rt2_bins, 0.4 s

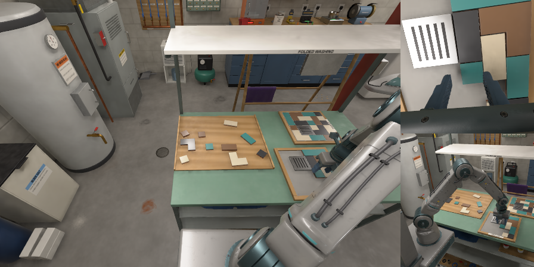R 425 -380 51, 12 0 -99, 0 -100 0, 48. Base. Camera 3 151 717, 69 1 -72, 2 -100 0

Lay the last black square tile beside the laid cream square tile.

0 155 184 138 129 135 83 144 128 128 128
